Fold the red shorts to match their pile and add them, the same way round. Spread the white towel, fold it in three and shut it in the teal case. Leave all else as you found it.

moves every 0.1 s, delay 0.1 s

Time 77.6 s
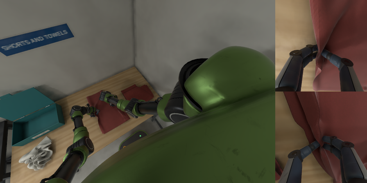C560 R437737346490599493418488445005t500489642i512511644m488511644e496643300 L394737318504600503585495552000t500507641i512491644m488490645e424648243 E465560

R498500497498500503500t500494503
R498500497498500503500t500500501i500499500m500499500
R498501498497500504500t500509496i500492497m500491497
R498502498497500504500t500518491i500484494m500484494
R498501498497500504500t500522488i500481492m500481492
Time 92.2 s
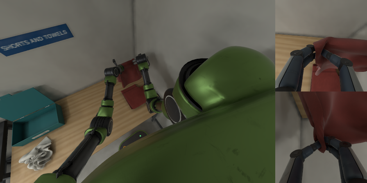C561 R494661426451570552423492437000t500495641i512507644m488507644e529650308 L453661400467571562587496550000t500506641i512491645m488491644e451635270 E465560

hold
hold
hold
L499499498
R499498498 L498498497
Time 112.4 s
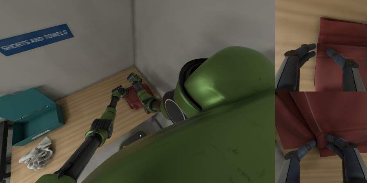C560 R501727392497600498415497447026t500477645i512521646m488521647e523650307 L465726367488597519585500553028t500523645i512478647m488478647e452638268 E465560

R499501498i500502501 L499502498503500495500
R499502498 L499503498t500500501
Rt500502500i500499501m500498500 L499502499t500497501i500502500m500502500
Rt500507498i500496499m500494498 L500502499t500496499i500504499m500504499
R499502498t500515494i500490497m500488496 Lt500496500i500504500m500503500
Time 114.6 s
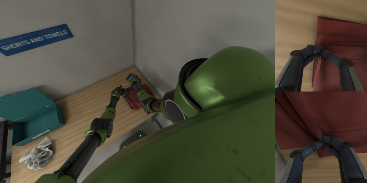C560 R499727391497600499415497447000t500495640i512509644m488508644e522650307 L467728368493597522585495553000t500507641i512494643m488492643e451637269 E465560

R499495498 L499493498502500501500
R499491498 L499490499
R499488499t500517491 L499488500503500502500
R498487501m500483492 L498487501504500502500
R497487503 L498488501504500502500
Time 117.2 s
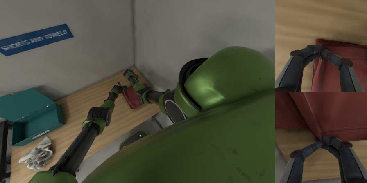C561 R491726403497600498415497447000t500495640i512509645m488508645e514640322 L459726381484592536585495552000t500507641i512494643m488492643e450625281 E465560

hold
hold
L500497496
hold
hold
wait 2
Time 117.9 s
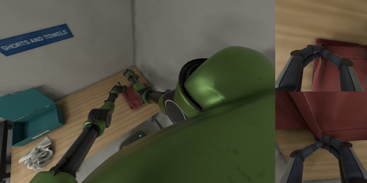C560 R491726403497600498415497447000t500495640i512509645m488508645e514640322 L459725381484592536585495552000t500507641i512494643m488492643e450627279 E465560

R501499500 L499498497
Rt500514493i500486493m500485493 L498498497t500485493i500510496m500511496
R502498501t500501500i500496498m500496498 L497497496t500497499i500500501m500502500
R503497501t500489504i500506501m500507501 Lt500510504i500490503m500491503
R503497501t500482505i500512502m500513502 L497497496t500515504i500485503m500487503
R503497500t500485505i500509502m500510502 L497497496t500514504i500488503m500489503
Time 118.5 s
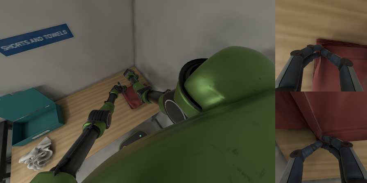C561 R492726404497600498415497447000t500493641i512511645m488510645e514640322 L458725380484592536585495552000t500508642i512492644m488491644e450629278 E465560

R503498500t500487502i500511501m500511501 Lt500512501i500489501m500489501
R503498500t500494500i500506500 L498497496t500506500m500494500
Ri500504500 L498497497t500503500i500496500
R501498499m500502500 Lm500499500
R500495499 L500495498
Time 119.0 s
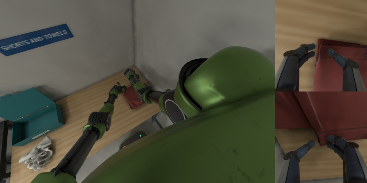C561 R493725405497600498415497447031t500475645i512523646m488523646e515640322 L457725380484592536585495552031t500525645i512476646m488476646e450631275 E465560

R500492498t500499500i500501500 L500493497t500501500m500499500
R500489498 L500489497
R501487497i500501500m500501500 L500487497i500499500
R501485497i500501500 L501484497
R501483497t500499500i500501500m500502500 L501483496t500501500m500499500
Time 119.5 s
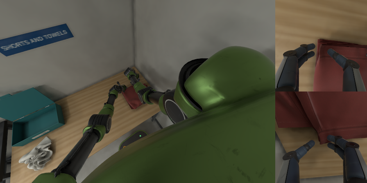C561 R493723405497600498415497447033t500474645i512524646m488524647e516641321 L457722380484592536585495552033t500526645i512476647m488475646e449634272 E465560

R501482497i500501500m500501500 L502481495i500499500
R501481497t500498500i500502500m500502500 L502481494t500501500i500498500m500498500
R501480496501500501500t500499500m500501500 L501480493t500501500
R500480494503500501500t500498500i500502500m500502500 L500479491499500501500t500502500i500498500m500498500
R496480490505500502500t500499500m500501500 L496478486
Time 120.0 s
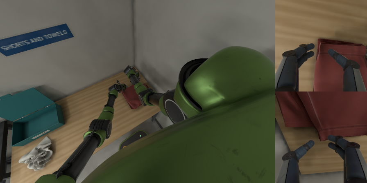C561 R494716404497600499415497447036t500473645i512526647m488526647e517643318 L458715378484592536585495552036t500527645i512474647m488474646e450638266 E465560

R492481486508500503500t500498500i500502500m500502500 L492477480498499501500t500502500i500498500m500498500
R487482480509500504500 L485478472497499500500i500499500m500499500
R483483476509500504500t500498500i500502500m500502500 L479478467497499500500t500502500i500498500m500498500
R479484472509500505500 L473479462497500501500t500501500m500499500
R476485470509500505500t500498500i500502500m500502500 L469481460497500501500t500502500i500498500m500498500
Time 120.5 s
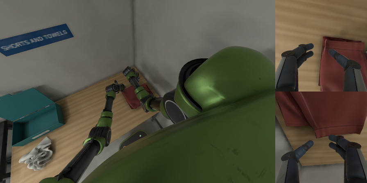C560 R490709399493599509415498447041t500471645i512528647m488528647e520649308 L454707370483593533585497552040t500529645i512472647m488472647e448645256 E465560

R474486469510501505500t500499500i500501500 L467484459497500501500t500501500
R472487470509501504500m500501500 L466486459497499501500
R471489470508500503500 L465489461
R471490471506500503500 L464491462
R469491471504500503500 L462493462499500500500
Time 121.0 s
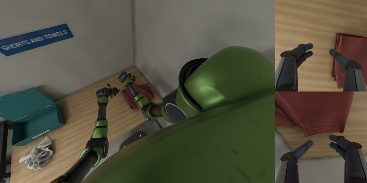C560 R479703388487597521415500447044t500469645i512530647m488530647e522653296 L441700355482594530585499553044t500531645i512470647m488470647e445651243 E465560

R467491470503500503500 L460493462
R465491468503500502500 L458493461
R463491467503500502500 L456494460
R461492466504500502500 L453494458
R459492465504500503500 L451495457
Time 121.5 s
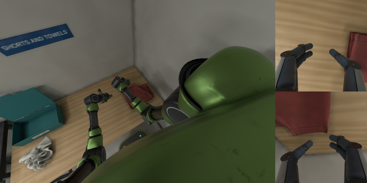C560 R466700376484595527415501447044t500469645i512530647m488530647e521654291 L425698340483594529585499553044t500531645i512470647m488470647e443655231 E465560

R456493464 L449495457
R455493463503499503500 L448496456
R455494463503499502500 L448496458
R456495465503500502500 L449497459
R459496467503500502500 L452497462
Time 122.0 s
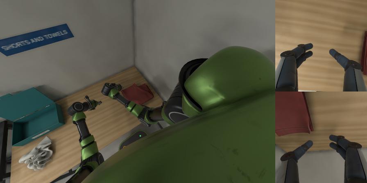C560 R448697362481593532415501447044t500469645i512530647m488530647e516653288 L404696323483594529585499553044t500531645i512470647m488470647e441656223 E465560

R461497470502500502500 L455498465
R465498472502500502500 L459498469
R468498475 L462499472
R472498478501500502500 L467499476
R477499482 L473499480
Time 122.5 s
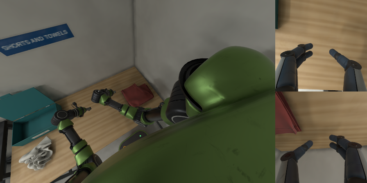C560 R432696350479591535415501447044t500469645i512530647m488530647e508651287 L386695309483594529585499553044t500531645i512470647m488470647e439656221 E465560

R485499488501499501500 L482499486
R493499493
hold
hold
hold
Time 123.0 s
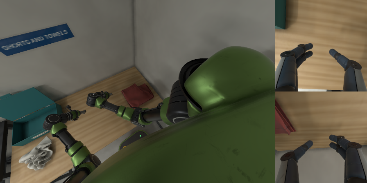C560 R426696346478591536415501447044t500469645i512530647m488530647e505650287 L378695304483594529585499553044t500531645i512470647m488470647e437656221 E465560

hold
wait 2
R502500501 L502500501
L502500502
hold
R502500500
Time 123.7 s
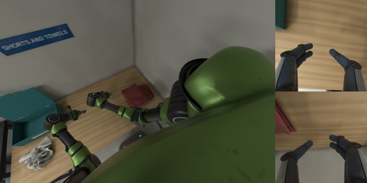C560 R426696346478591536415501447044t500469645i512530647m488530647e505650287 L378696304482594529585500553044t500531645i512470647m488470647e437656221 E465560

hold
hold
hold
B501501503
B503503510
B506505519
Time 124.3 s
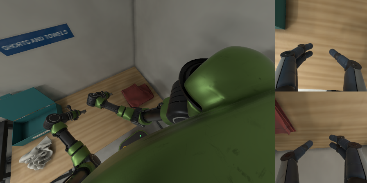C560 R426696346478591536415501447044t500469645i512530647m488530647e505650287 L378696305482594529585500553044t500531645i512470647m488470647e437656221 E465560

B508507529
B511510539
L500500499 B513513548
B515515555
B517517562
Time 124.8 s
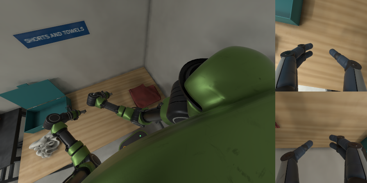C560 R426696346478591536415500447044t500469645i512530647m488530647e504650286 L378696304482594529585500553044t500531645i512470647m488470647e436656221 E465560

B519518568
B520520572
B521521576
B521522579
B521522580
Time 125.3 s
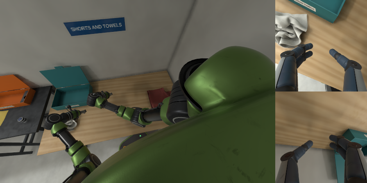C560 R426696346478591536415500447044t500469645i512530647m488530647e501650287 L378696304482594529585500553044t500531645i512470647m488470647e435656219 E465560

B522522579
B522521578
B520521576
B519520572
B518518567
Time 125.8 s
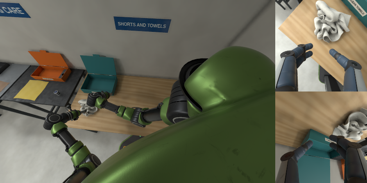C560 R427696346478591536415501447044t500469645i512530647m488530647e505650286 L379696304482594529585500553044t500531645i512470647m488470647e437656221 E465560

B517516561
B515514553
B513512545
B510510537
B508507528
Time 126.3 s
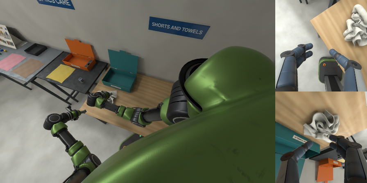C560 R427696346478591536415501447044t500469645i512530647m488530647e506650286 L379696304483594529585499553044t500531645i512470647m488470647e438656221 E465560

B505504518
B502502508
hold
hold
hold
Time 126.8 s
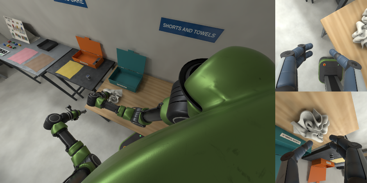C560 R427696346478591536415501447044t500469645i512530647m488530647e506650286 L379696304482594529585500553044t500531645i512470647m488470647e438656221 E465560

hold
hold
R501501500 L501501500
R501506499e499507500 L501506499e499507501
R502513499e499514500 L502513499e499514501
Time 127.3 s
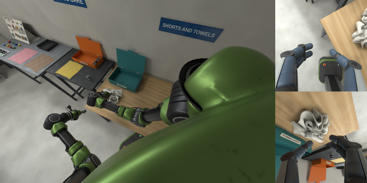C560 R426696346478591536415501447044t500469645i512530647m488530647e505650287 L379696305482594529585500553044t500531645i512470647m488470647e437656221 E465560

R502518499e499519501 L502517499e499519501
R501515500e499517501 L501515500e499517501
R501509500 L501509500
hold
hold
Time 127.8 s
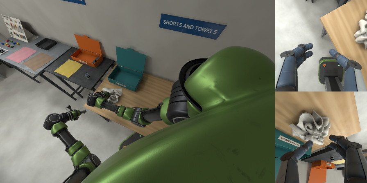C560 R426696346478591536415501447044t500469645i512530647m488530647e505650287 L379696304482594529585500553044t500531645i512470647m488470647e437656221 E465560

hold
R500500501500501502500
R498499504500503504500
R497499506500505506500
R496499508499507508500
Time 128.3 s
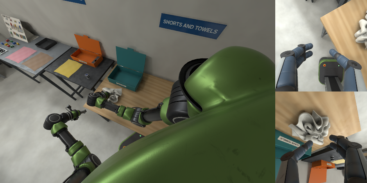C560 R426696346477590536415500447044t500469645i512530647m488530647e505650287 L379696305482594529585500553044t500531645i512470647m488470647e437656221 E465560

R495499509499508509500
R494498510499509511500
R493498512499511512500
R493497513499512513500
R494497514499513513500
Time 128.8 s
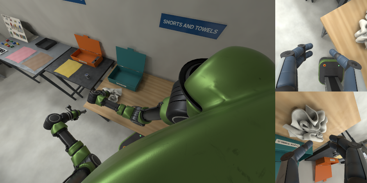C560 R423696350470587538410487458044t500469645i512530647m488530647e504649288 L379696304482594529585500553044t500531645i512470647m488470647e437656221 E465560

R494497514498513514500t500501500i500499500m500499500
R495497515498513514500
R496496516498514513500
R497496515498515513500
R497496515498515513500
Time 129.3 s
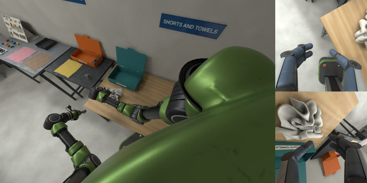C560 R420695356461582543408469475042t500470645i512529647m488529647e504649291 L379696304482594529585500553044t500531645i512470647m488470647e437656221 E465560

R498497515498515513500
R498497516498515513500
R500497516498516513500
R501497516497516512500t500501500i500499500m500499500
R501497515497516512500
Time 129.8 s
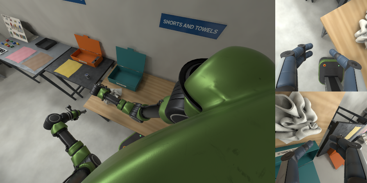C560 R419693363457576550412453496042t500470645i512529647m488529647e503648293 L379696304482594529585500553044t500531645i512470647m488470647e437656221 E465560

R502497516497517512500
R503497516497517512500
R503498516497517512500
R504499516496517512500
R505499515496518511500
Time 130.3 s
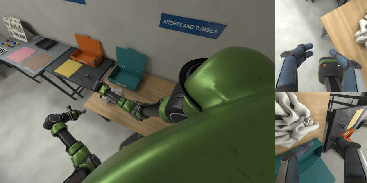C560 R419693370458571557423439518040t500471645i512528647m488528647e503647296 L379696304482594529585500553044t500531645i512470647m488470647e437656221 E465560

R506499515496518511500
R507500515496518511500
R508500515496519511500
R508501514496519511500
R509501514495519510500
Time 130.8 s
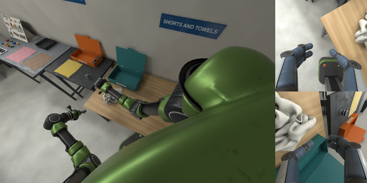C560 R421693376462568563441430539040t500471645i512528647m488528647e503646299 L379696304482594529585500553044t500531645i512470647m488470647e437656221 E465560

R509502514495519510500t500501500i500499500m500499500
R510502513495519510500
R510503512495519509500
R508502508496513507500
R505501504498507504500
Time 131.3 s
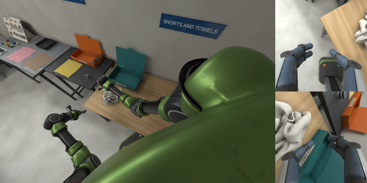C560 R425694382470567568464426557039t500472645i512527647m488528647e503646301 L379696304482594529585500553044t500531645i512470647m488470647e437656221 E465560

hold
hold
hold
R504501503498507503500 L503500501500498500500
R507502507496513506500 L505502504499496499500i500501500m500501500
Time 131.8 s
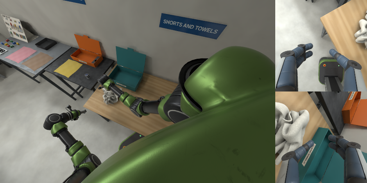C560 R426694383473568568470426561039t500472645i512527647m488528647e504646302 L379696304482594529585500553044t500531645i512470647m488470647e437656221 E465560

R510504510495518508500 L507503506499494499500
R512505510494519509500 L509504508498492498500t500499500
R512506510493520509500 L511505510498490498500
R513506509493520509500t500501500i500499500m500499500 L513506512498489497500i500501500
R512507508493521508500 L515507512498488497500t500496499i500504499m500503499
